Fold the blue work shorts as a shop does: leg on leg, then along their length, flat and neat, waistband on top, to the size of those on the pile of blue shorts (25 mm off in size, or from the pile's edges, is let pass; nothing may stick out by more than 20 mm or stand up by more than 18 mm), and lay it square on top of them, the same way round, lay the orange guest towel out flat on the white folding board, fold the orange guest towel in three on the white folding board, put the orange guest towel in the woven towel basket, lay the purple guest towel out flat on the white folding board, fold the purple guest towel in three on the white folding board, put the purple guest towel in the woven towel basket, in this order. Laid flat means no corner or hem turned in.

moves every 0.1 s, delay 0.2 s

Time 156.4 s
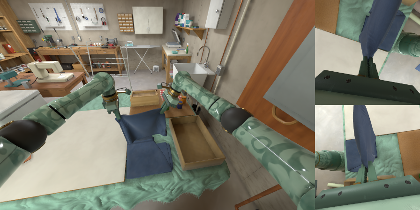C538 R507607369454588489476500597006e567566313 L448607359507600502524500403004e413560293 E492538

hold
hold
hold
hold
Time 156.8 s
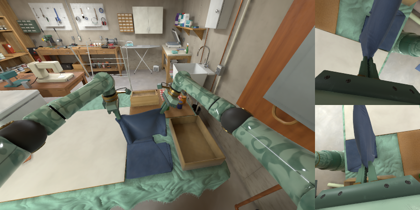C538 R507607369455588489476500597006e567566313 L448607359507600502524500403004e413560293 E492538

hold
hold
hold
hold
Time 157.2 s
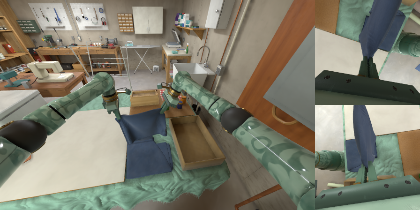C538 R507607369455588489476500597006e567566313 L448607359507600502524500403004e413560293 E492538

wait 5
R499500504501500500500 L499500504501500500500
R498500508502501500500 L498500508
R497500510502501500500 L498500510502501501500
R497500511502500499500 L497500510
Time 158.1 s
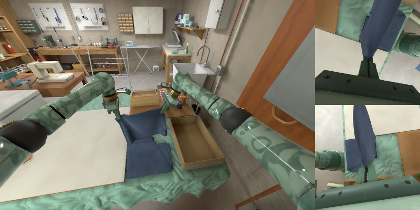C538 R507607370455588489476500597006e566566313 L448607360507600502524501403004e413560293 E492538

R497499510503500499500 L497500510502501501500
R497500510503501500500 L497501510503500501500
R497501511503501500500 L498501510503500501500
R497501511503501499500 L497501510503501501500
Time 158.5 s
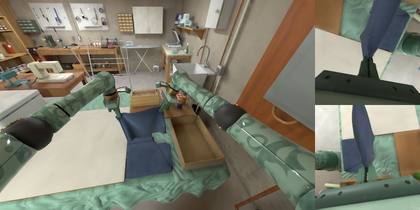C538 R505608374455589492477497597006e561563314 L447607364506600504523503403004e417559295 E492538

R497502510503501499500 L497501511503501501500
R497502511504502499500 L497502511503501501500
R497502511504502499500 L498502510503501501500
R498502511504501499500 L498503510503501501500
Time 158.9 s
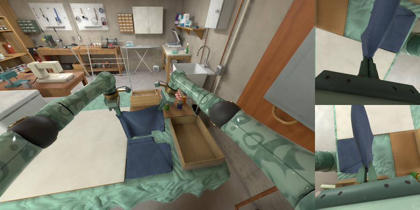C538 R504609379456590496478494597006e555560315 L445608369504600508522507403004e420558296 E492538

R497503511504501499500 L497504510503501502500
R497504510504501499500 L497504510504501502500
R498504509505501499500 L498504509504501501500
R499504508505502499500 L498505507504501501500
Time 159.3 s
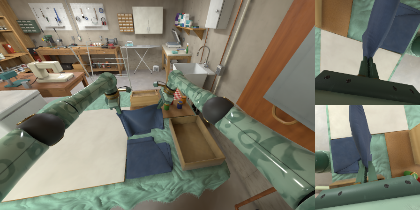C538 R503611385457590502480488597006e547555315 L444610374503599512520512403004e425557297 E492538

R499505507505502499500 L499505506505501502500
R499506504505502499500 L499506504505501502500
R501507501505501499500 L499508501504501501500
R502509498505501499500 L500509498504500501500
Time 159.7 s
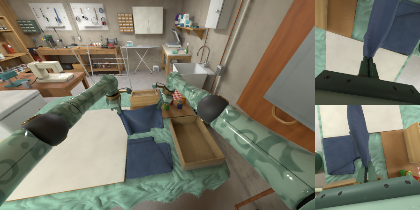C538 R502613389459591509482482597006e544554314 L443613378501598519518518403004e426558297 E492538

R501510495505501499500 L501510494505500501500
R502512491505501499500 L501513490505500501500
R502514487506500500500 L502514488505500501500
R503516485506500500500 L503515486505500501500
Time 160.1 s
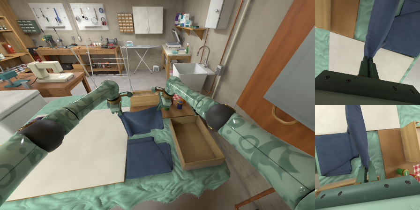C538 R502617388461591517483475595006e554564313 L443617378499597525518525405004e421563295 E492538

R503517484505501499500 L503517484505500501500
R503517484505501499500 L503518483505500501500
R503517484506500499500 L503517484506500501500
R503517485506500500500 L503516485506501501500
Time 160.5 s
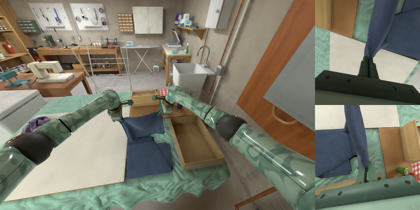C538 R503624383462589524483468593006e566574310 L444624373497595532517532407004e412570290 E492538

R503517485506501500500 L503516485505501500500
R503517485506501500500 L503517485505500501500
R503516485506501500500 L502518485506500501500
R503517485506501500500 L502517485507500501500
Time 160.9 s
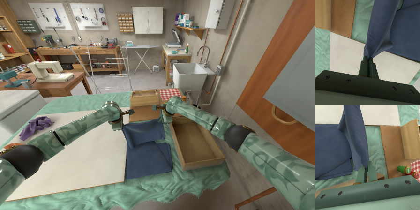C538 R504633376463587533484459590006e574581305 L446632365497591540516540410004e406576284 E492538

R502517485507501500500 L503516484506500501500
R503517485507501500500 L503517484506500501500
R503517484506500500500 L503517485506500501500
R503517484506500499500 L503517484506500501500
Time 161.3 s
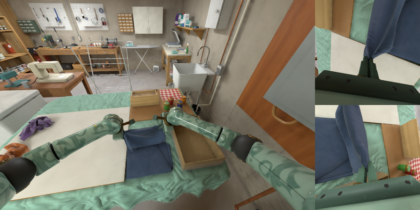C538 R505640370464584541485452586006e580587299 L447639360495588548516548414004e403582278 E492538

R503516484506501499500 L503517484506500501500
R503516484506501500500 L502517484506500501500e497510488
R503516485505501500500 L502516484505500501500e497509489
R503517485505501500500 L503516484505500501500e499511488
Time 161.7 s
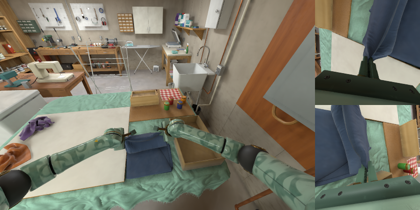C538 R507648362465580550485443581006e584593293 L448648352494582556515557419004e401588271 E492538

R503516485505501500500 L503515484505500501500e500511488
R503514485505501500500 L503514485505500501500
R502508491503501500500 L501508491
L500502497
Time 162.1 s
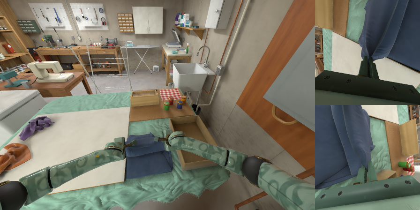C538 R508656356466575556486437576006e586599286 L449655345493578563514563423004e400592266 E492538

hold
hold
hold
hold
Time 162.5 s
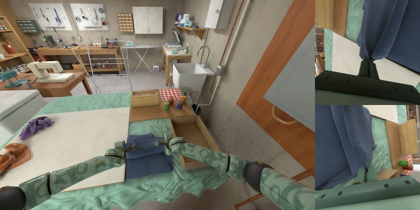C538 R509658353466574558487435575006e586601283 L450658343492576564514565425004e400594264 E492538

R501506493502500500500 L501506494502500501500
R502512487504501500500 L502512487504500501500
R503513484505501500500 L503513484505500501500
R503511485505501500500 L503512484505500501500
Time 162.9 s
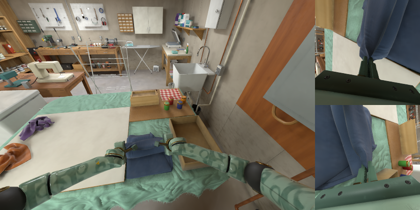C538 R509659352466574559487434574006e587602282 L450659342492576565513565426004e400595263 E492538

R503512486504501499500 L503511485504500501500
R502511486504501500500 L502511486503500500500
R503511486504501500500 L502511486503500500500
R503510487503501500500 L502510486504500501500
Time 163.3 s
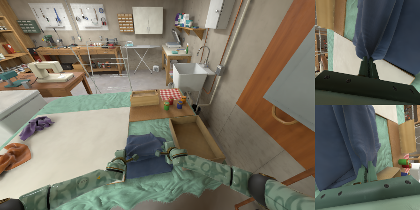C538 R510664347467570564487430570006e587606275 L451664336491571569512570430004e401599258 E492538

R502509487503501500500 L503509487503500501500
R503508487503501500500 L503508488503500501500
R503507488503501500500 L502507488503500500500
R503506489503501499500 L502506488502500500500
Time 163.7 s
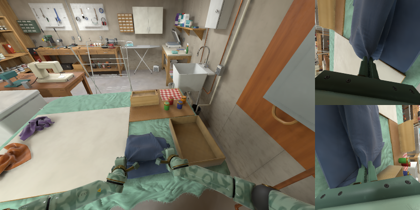C538 R511669340468566568488426566006e587609268 L452669329491567573512574434004e402602254 E492538

R502505489 L502505488502500501500
R502504489502500500500 L502504489502500501500
R502504490503500501500 L502503490502500500500
R502504490 L502503490502500500500e500502496
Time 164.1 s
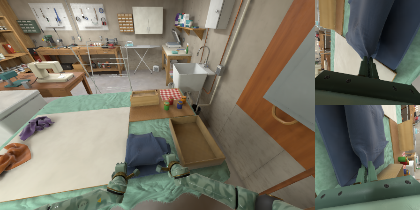C538 R512672335469564571488424564006e588611263 L453672325490565575512576436004e402605250 E492538

R502503491501501500500 L502503490502500500500
R502502492502500500500 L501503491
R501502492502500500500 L501502492501500501500
R502502492 L501501492502500501500
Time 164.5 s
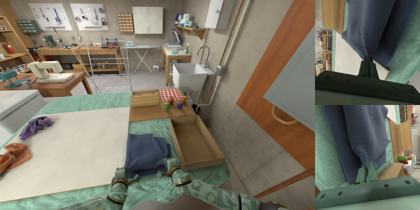C538 R513674330469562573489422562006e588613258 L454674320490562578511578439004e403606247 E492538

R501501493501500500500 L502501492
R501501493502500500500 L501502493501500500500
R501501493 L501501493501500500500
R502501493501500501500 L501501493501500500500
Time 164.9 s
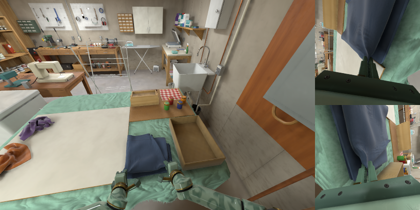C538 R513675327469560574489421560006e589613255 L454674316490561579511579440004e403607245 E492538

R502501493501500501500 L501501493
R501501494 L501501494501500501500
L501500496
L501500498501500500500
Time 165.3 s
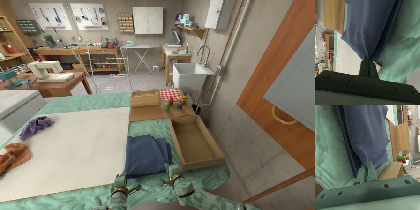C538 R514675324468558575490419558006e589614252 L455675314490560580511580441004e403608243 E492538

hold
hold
hold
R501500499501500500500
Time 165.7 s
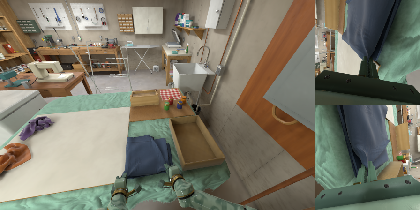C538 R514675323468558575490419558006e589614251 L455675313489558580510581442004e404608242 E492538

R501501498 L500500499501500500500
R501501497502500500500 L501501498502500500500
R501501496 L501501497502500500500
R501501496502500500500 L500501497
L500501498501500501500
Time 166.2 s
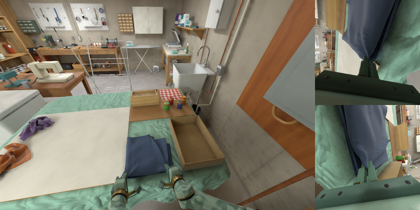C538 R514676323468557576490418557006e589614250 L455676312489557581510582444004e404608241 E492538

hold
hold
hold
hold
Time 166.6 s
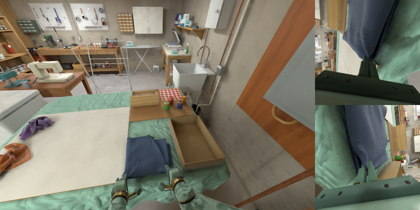C538 R514676322468555577489417555006e589614249 L455676312489556582510583445004e405609241 E492538

R500500499500500500504 L500500500500500500510
L500499499500500500506
R500499499500500500509 L500501498499500499509
hold
L500502498
hold
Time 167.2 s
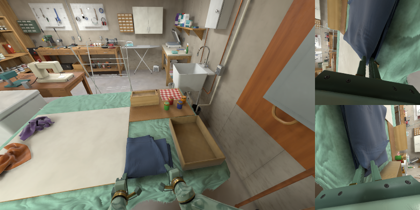C538 R514676322468555577490417555019e589614249 L455675312489555583510583445017e404609241 E492538

hold
R500499498 L500502497
R500499495 L500502495
R501499492 L500502493
R502499490 L501502490
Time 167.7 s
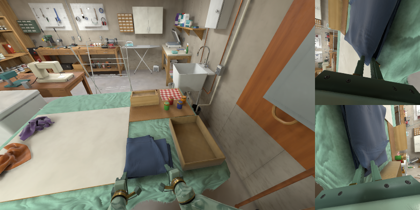C538 R514676321468555577490417555019e589614248 L455675312489555583510583446018e404609241 E492538

R503499488 L501499491
R503500487 L501499492
R503500487 L501499492
R503499487e505498494 L500500491e499500498
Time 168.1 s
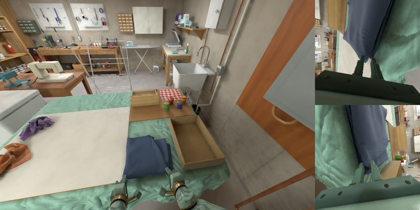C538 R515676316468555577489417555019e591614246 L456676308489556582510583445019e404609239 E492538

R502498489e504498496 L500499491
R502499492e503499496 L501498493
R502498494497501500500 L501498493497500500500
R502496495494501499500 L500496494494500499500
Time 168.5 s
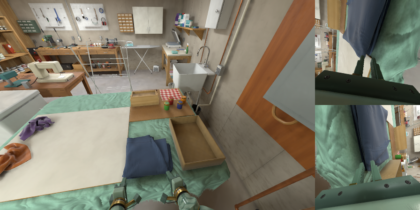C538 R516675311468555577490417555019e593613243 L456675304489556582510583445019e403609237 E492538

R501492496492500498500 L500493494493500498500
R501489496492499499500 L500490494492500499500
R501487497492500499500 L500488495492500499500
R501486498492500498500 L499488496492500498500
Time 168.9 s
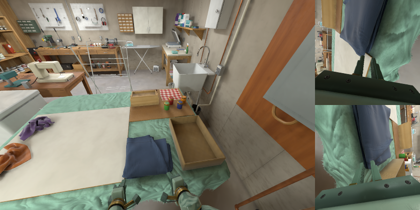C538 R517673309470561573489422561019e595612243 L456673302490562578511578439019e400608236 E492538

R500487499491500497500 L498489497491500498500
R500488500490501497500 L498489499490499498500
R500488502489502496500 L498489501489499498500
R499488503489502495500 L498488502488500498500
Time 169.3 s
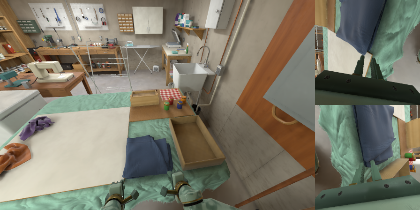C538 R517667308472573563487432572019e598610246 L456668300492574567513568428019e397605237 E492538

R498488505489502495500 L496488503488500498500
R497487507489501496500 L495487505489500498500e493490514
R497486508489501496500 L496487507489500498500
R496486508490502496500 L496487507489500498500
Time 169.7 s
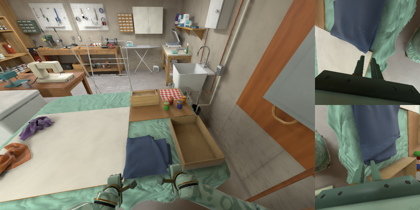C538 R517662310478583552485444582019e594612251 L454663300494583555515555418019e394602240 E492538

R498491505493501497500 L497491504493500499500
hold
hold
R500500500
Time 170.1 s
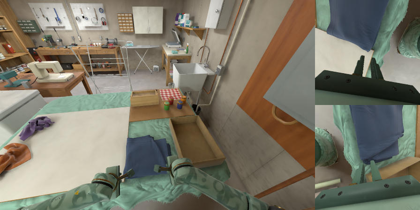C538 R516657313484590540484458589019e588613256 L453658303496590543516543411019e392599245 E492538

hold
hold
L500500500
R500500500 L500500500
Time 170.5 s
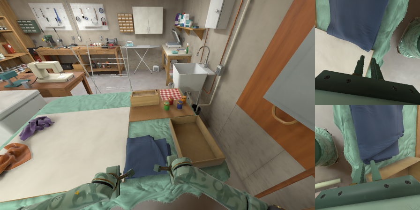C538 R516657313484590540483458589019e588613257 L453658303496590542516542411019e392599246 E492538

hold
R500500500 L499500500
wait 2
R499500503499500500500 L500500503498500500500
R496501506498501499500 L500501507497500500497
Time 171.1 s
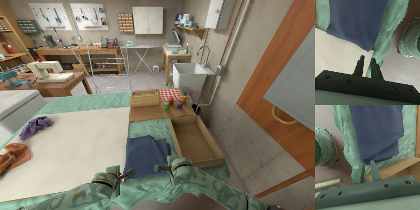C538 R516657313484590540484458589019e588613257 L453658303496590542516542411019e392599246 E492538

R494501509497501499500 L500501510497500499500
R493501512496500498496 L500500512496500499500
R492502514495500498500 L499501515495500500500
R490501517494501498496 L499501519494501500495
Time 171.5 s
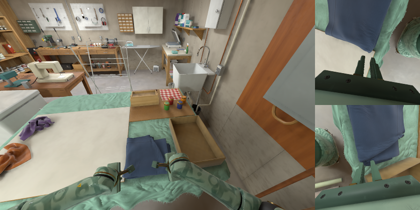C538 R514658316485592537484461591019e585614259 L452659306497592538517538409016e393598248 E492538

R488501520492501497500 L499502522492501499500
R487502522491501497500 L498502524491500499500
R485502524491501497500 L499501526490500499500
R485502525491501496496 L499501527490501499496
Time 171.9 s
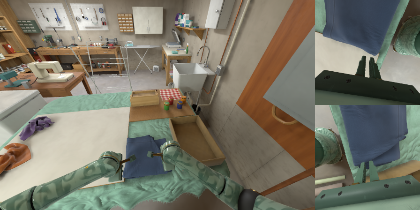C538 R510658323489595528483470594011e575613267 L452659314497595530516530406011e396597255 E492538

R486502524491501497500 L499501527491500499500
R486502523492501497500 L498501525491500499500
R488501521493501497500 L499500522492500499500
R489500518494500498495 L499500519494500499495
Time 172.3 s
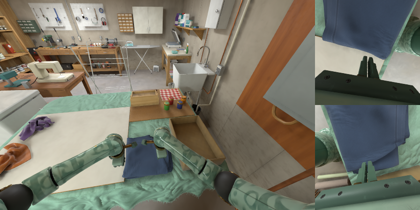C538 R504660334494599514484485598005e561609279 L452660326499599515516515402005e403595266 E492538

R491500514495500498500 L499500516495501500500
R493500511496501498500 L499500513496501500500
R494501509497501499500 L500500510497500500500
R496500507498500499500 L500499507497500500500
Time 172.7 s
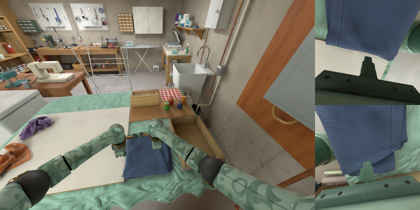C538 R498660343499600503484497599000e550602288 L451661335500600503515503401000e410592274 E492538

R498499504 L500499503
hold
hold
hold
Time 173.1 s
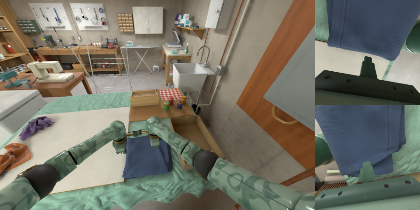C538 R497661345500600500484500599000e544597292 L451661338500600500515500401000e414591277 E492538

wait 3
L500499500
Re502505501 Le497503501
Re503510501 Le494506502
R500499500e502513501 Le493508502
